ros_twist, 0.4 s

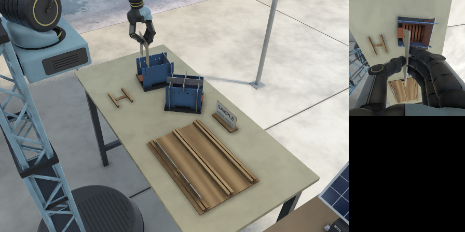R 574 259 1147, 11 -2 -99, 97 -22 11, 0, tips 0 -13 175, 30 8 178, 0 8 177, -30 7 178. Camera -106 -1020 1940, 41 61 -67, 83 -56 0

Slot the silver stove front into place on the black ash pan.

twist: {linear: {x: 0.014, y: 0.100, z: -0.080}, angular: {x: 0.01, y: -0.01, z: -0.02}}
gripper: {position: 0.000}
thumb: {thumb_x: 0.000, thumb_y: 0.000, thumb_z: 0.000}
index: {index_x: 0.000, index_y: 0.000, index_z: 0.000}
middle: {middle_x: 0.000, middle_y: 0.000, middle_z: 0.000}
ring: {ring_x: 0.000, ring_y: 0.000, ring_z: 0.000}
